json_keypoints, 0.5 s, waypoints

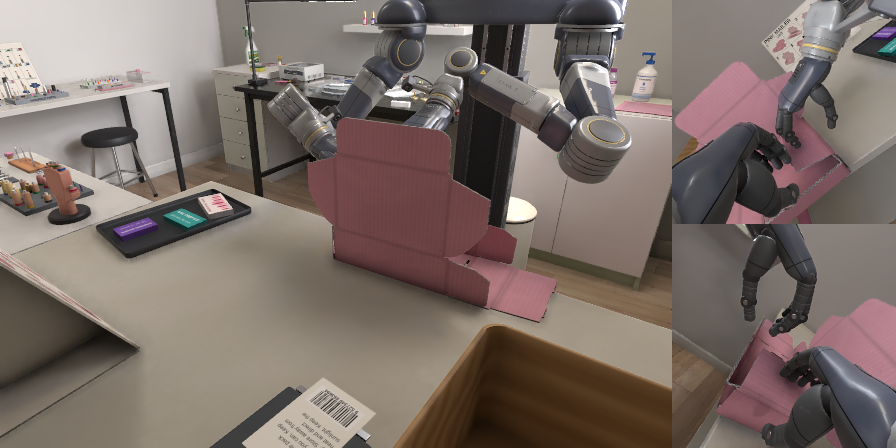R 486 -127 874, 5 26 -96, 17 95 27, 64, tips 15 7 124, 21 86 126, 4 87 125, -13 87 122, -28 89 109. L 415 -55 921, 21 -5 -98, -95 22 -22, 26, tips 15 -26 124, 21 -67 125, 4 -68 125, -12 -68 122, -27 -70 109. Base. Camera 1247 236 1242, -78 -43 -45, -47 88 -2
{"right": {"points": [480.7, -158.1, 989.4, 479.2, -166.7, 862.5, 493.4, -86.9, 884.8], "thumb": [15.4, 7.4, 124.1], "index": [21.3, 86.1, 125.7], "middle": [4.3, 86.7, 125.0], "ring": [-12.6, 87.3, 122.0], "little": [-27.6, 89.2, 109.1]}, "left": {"points": [389.8, -49.2, 1037.8, 393.4, -50.1, 915.6, 437.3, -60.4, 925.8], "thumb": [14.7, -26.4, 124.2], "index": [20.7, -67.4, 125.0], "middle": [4.4, -67.8, 124.8], "ring": [-12.4, -67.8, 121.7], "little": [-27.4, -69.9, 109.2]}, "base": [0.0, 0.0, 0.000]}

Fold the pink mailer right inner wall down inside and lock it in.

{"right": {"points": [480.4, -158.2, 987.8, 478.9, -167.0, 861.1, 492.9, -87.6, 882.9], "thumb": [14.9, 6.9, 124.0], "index": [21.2, 85.1, 125.8], "middle": [4.4, 86.6, 125.0], "ring": [-12.6, 87.1, 122.0]}, "left": {"points": [338.6, -89.5, 960.6, 357.2, -92.7, 839.9, 400.1, -99.4, 855.5], "thumb": [14.5, -26.3, 124.3], "index": [20.7, -67.5, 125.0], "middle": [4.3, -68.2, 124.9], "ring": [-12.4, -67.8, 121.8], "little": [-27.3, -70.2, 109.2]}, "base": [0.1, 0.0, 0.000]}
